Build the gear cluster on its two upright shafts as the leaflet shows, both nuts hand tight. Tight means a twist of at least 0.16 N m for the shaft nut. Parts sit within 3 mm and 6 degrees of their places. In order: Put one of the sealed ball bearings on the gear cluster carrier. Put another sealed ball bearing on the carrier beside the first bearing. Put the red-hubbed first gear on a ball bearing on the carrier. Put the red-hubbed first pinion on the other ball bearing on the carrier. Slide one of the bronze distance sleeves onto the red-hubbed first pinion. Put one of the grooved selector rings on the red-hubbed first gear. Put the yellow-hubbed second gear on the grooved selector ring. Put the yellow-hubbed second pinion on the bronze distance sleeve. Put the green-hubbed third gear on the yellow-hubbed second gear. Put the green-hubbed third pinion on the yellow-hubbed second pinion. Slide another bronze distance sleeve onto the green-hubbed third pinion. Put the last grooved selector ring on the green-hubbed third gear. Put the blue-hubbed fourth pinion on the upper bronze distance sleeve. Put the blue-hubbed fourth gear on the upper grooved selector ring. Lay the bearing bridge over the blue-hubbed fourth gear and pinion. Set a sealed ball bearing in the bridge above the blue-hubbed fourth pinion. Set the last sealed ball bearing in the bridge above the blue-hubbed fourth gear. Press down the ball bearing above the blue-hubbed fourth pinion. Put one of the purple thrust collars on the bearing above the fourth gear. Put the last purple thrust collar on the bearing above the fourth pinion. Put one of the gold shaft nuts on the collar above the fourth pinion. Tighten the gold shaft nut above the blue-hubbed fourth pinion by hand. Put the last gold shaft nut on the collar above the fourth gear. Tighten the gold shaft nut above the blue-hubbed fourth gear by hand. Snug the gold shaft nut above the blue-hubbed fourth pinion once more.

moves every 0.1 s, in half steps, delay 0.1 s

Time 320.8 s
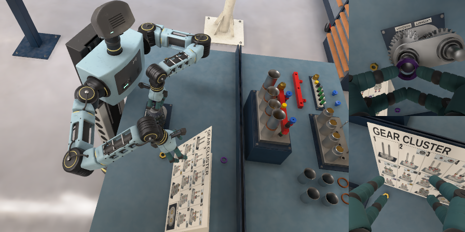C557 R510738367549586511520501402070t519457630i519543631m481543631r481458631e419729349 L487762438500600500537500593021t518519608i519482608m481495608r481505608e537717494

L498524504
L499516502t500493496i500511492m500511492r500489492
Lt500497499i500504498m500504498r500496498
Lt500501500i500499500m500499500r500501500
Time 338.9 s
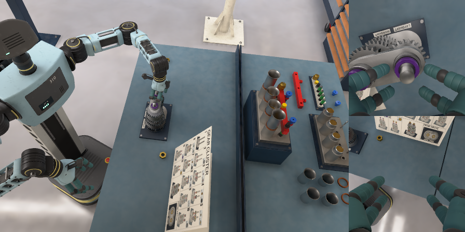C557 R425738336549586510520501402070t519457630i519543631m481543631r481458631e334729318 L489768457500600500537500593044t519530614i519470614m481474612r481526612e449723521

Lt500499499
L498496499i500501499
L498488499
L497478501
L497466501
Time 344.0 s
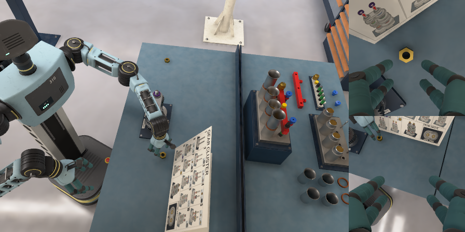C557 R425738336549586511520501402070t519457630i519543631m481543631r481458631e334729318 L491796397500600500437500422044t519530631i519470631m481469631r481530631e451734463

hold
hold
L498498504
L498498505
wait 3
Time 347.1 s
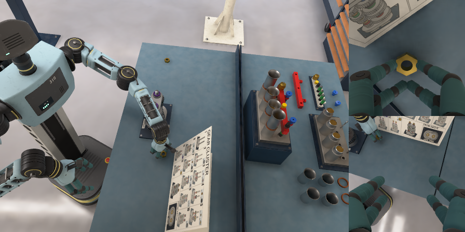C557 R425738336549586511520501402070t519457630i519543631m481543631r481458631e334729318 L491807398499600500437500422026t519521631i519478631m481494626r481507626e450739462

L552396556500484500500
L554392572500482500500e521448542
L548392580500480500500
L537392591500478500500
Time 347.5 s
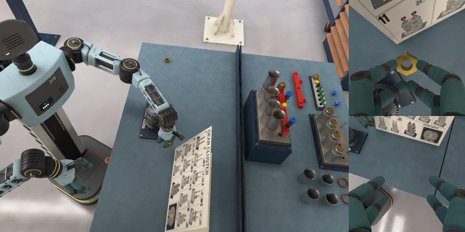C557 R425738336549586511520501402070t519457630i519543631m481543631r481458631e334729318 L500789406499600500445500417026t519521631i519478631m481494626r481507626e453732468

L523394596500478500500
L509398603500478500500
L496404608502478501500
L479412611501476503500e500468598
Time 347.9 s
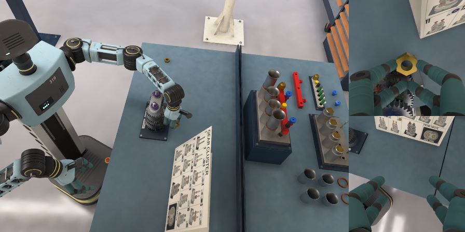C557 R425738336549586511520501402070t519457630i519543631m481543631r481458631e333729318 L506771422500600499456499410026t519521631i519478631m481494626r481507626e457724482

L461422612501474503500
L440436611501474503500
L423452606501474503500
L408470595501474503500
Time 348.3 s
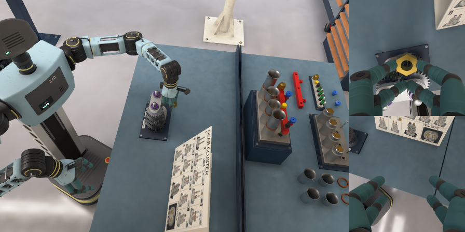C557 R425738336549586511520501402070t519457630i519543631m481543631r481458631e333729318 L500756442501600499470499405026t519521631i519478631m481494626r481507626e456720502

L402486579501476503500
L416498557503480503500
L438504536503486503500
L465504515
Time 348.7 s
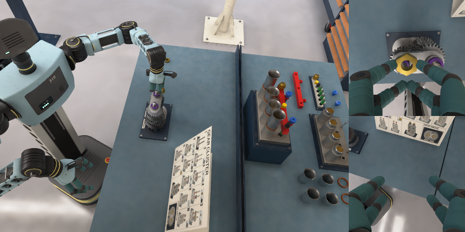C557 R425738336549586511520501402070t519457630i519543631m481543631r481458631e333729318 L485753457501600499484499401026t519521631i519478631m481494626r481507626e449721521

L482502505
L493500501
hold
L497500501499500502500
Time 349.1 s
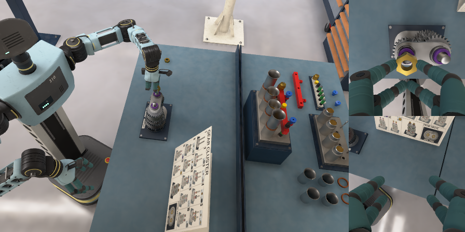C557 R425738336549586511520501402070t519457630i519543631m481543631r481458631e333729318 L481753459500600500488500401026t519521631i519478631m481494626r481507626e447721524

hold
L497506501
L497512501
L497522501
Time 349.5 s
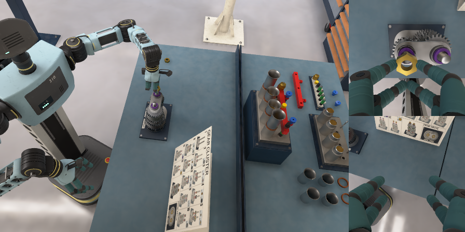C557 R425738336549586510520501402070t519457630i519543631m481543631r481458631e333729318 L481754459499600500488500401026t519521631i519478631m481494626r481507626e447721524

L497528501
L497526501
L499518502
L499508502
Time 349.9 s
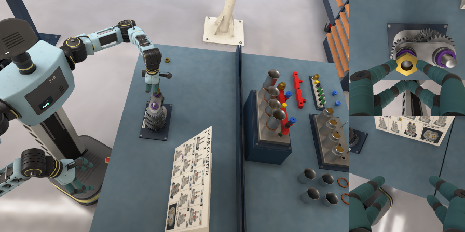C557 R425738336549586510520501402070t519457630i519543631m481543631r481458631e333729318 L481758459499600500488500401026t519521631i519478631m481494626r481507626e447723525

hold
hold
hold
L501504507500548500500
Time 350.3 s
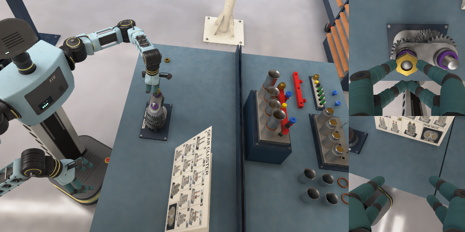C557 R425738336549586510520501402070t519457630i519543631m481543631r481458631e333729318 L481759459499600500488500401026t519521631i519478631m481494626r481507626e447723525

L504506515501596498500
Re503500499 L509506519501630498500e494496508
L512504518500638500500
L515504515500640500500
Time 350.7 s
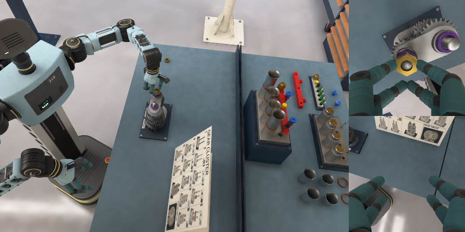C557 R425738336549586511520501402070t519457630i519543631m481543631r481458631e333729318 L482759461501600500437500422026t519521631i519478631m481494626r481507626e446723526

L519504513502640501500
L521504507502640501500
L521504503502640501500
L521504498500640500500e507500488
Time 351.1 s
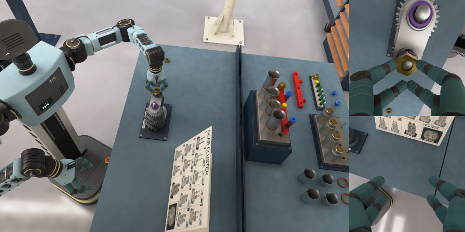C557 R425738336549586511520501402070t519457630i519543631m481543631r481458631e333729318 L485759463500600500400500496026t519521631i519478631m481494626r481507626e446723526

Re502504501 L520504494500642500500e506496485
L517504490501642498500
L515504487501640498500
L512504483501640498500
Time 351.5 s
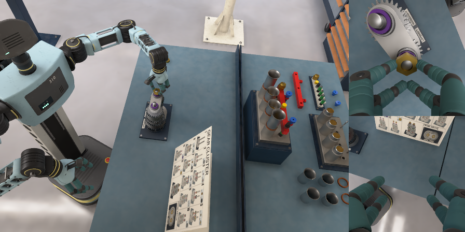C557 R425738336549586510520500402070t519457630i519543631m481543631r481458631e334729318 L488759461500600499432500573026t519521631i519478631m481494626r481507626e447723524

L508504482501640498500
L503504479501640498500
L498504479501640498500e512500483
L494504480500640500500e508498486
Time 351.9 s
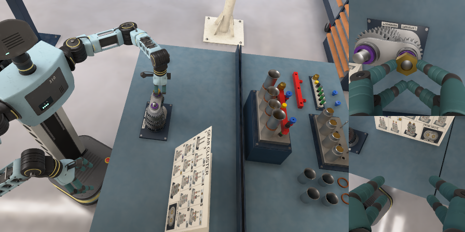C557 R425738336549586510520501402070t519457630i519543631m481543631r481458631e334729318 L490759458500600500511500599026t519521631i519478631m481494626r481507626e449723521

L491504481500640500500e507498488
L487504485500642500500e505502489
L483504488501642498500e500502496
L480504491498642499500e497502501
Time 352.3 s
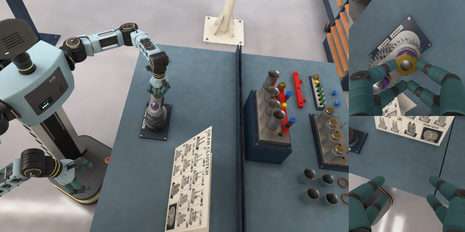C557 R425738336549586510520501402070t519457630i519543631m481543631r481458631e333729318 L488759455499600500582500557026t519520631i519478631m481494626r481507626e450723519

L478504495498640499500e498500505
L478504501500640500500e497502507
L478504506500640500500e493500510
L481504509500640500500
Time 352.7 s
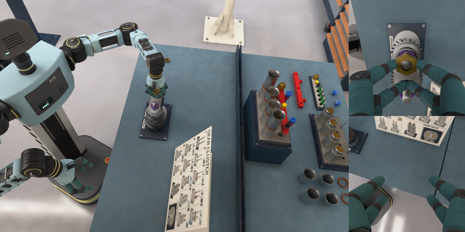C557 R425738336549586511520501402070t519457630i519543631m481543631r481458631e334729318 L484759454500600500597500475026t519520631i519478631m481494626r481507626e450723519

L484504512500634500500t500490497i500517495
L489504510500594500500t500497500i500506499m500501500r500499500
L495504507499548502500t500501500i500499500m500499500r500501500
Lt500503500i500497500m500497500r500503500
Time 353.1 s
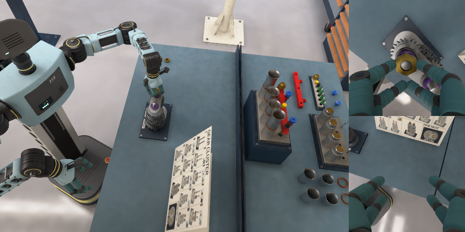C557 R425738336549586511520501402070t519457630i519543631m481543631r481458631e334729318 L482760455501600501558500419028t519521631i519477631m481493626r481507626e449723521

Lt500505499i500496499m500495500r500505500
L497500501t500509500i500492500m500484503r500515503
Lt500506500i500493500m500483504r500516504
Li500498501m500485504r500514504
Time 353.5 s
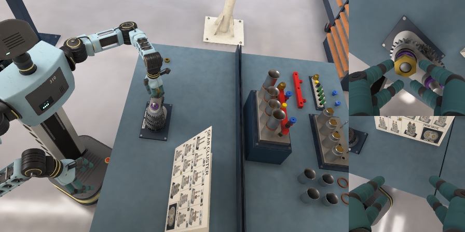C557 R425738336549586510520501402070t519457630i519543631m481543631r481458631e334729318 L482760455499600500555501417041t519528631i519471631m481484628r481516628e448723522

Li500501500m500491502r500509502
Lm500495501
L499500502500494500500r500503501
L504500506500454500500i500501500
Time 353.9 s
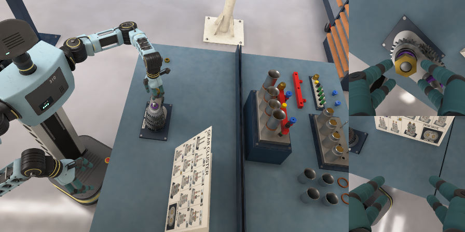C557 R425738336549586510520501402070t519457630i519543631m481543631r481458631e333729318 L482760455499600500556501417043t519529631i519470631m481473631r481527631e448723522

L512500512500410500500m500499500
L517500516501380498500r500501500
L517502516501370498500e499496502
Re506502501 L510502511501368498500e501492503
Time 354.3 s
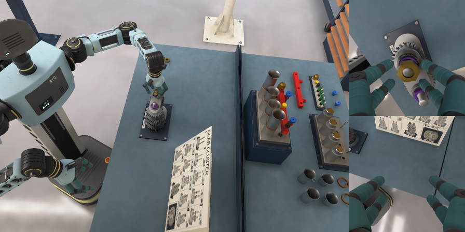C557 R425738336549586510520501402070t519457630i519543631m481543631r481458631e333729318 L484760457500600500590500457043t519529631i519471631m481472631r481529631e448724522

L505500504500366500500
L501498503500366500500
L499498502500366500500t500496501i500505500m500504501r500495500
L497498501500366500500
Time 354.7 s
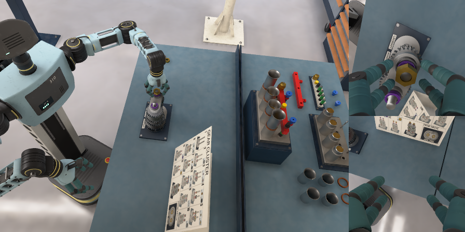C557 R425738336549586511520501402070t519457630i519543631m481543631r481458631e334729318 L486761458500600500593500537042t519529631i519471631m481472631r481529631e448723523

L497500501500366500500t500495500i500505500m500504500r500495500
L497500501500366500500i500505499m500505499r500495499
L497500501500368500500t500493498i500511497m500511497r500489497e503498499
L497498501500368500500t500499500i500501500m500501500r500499500
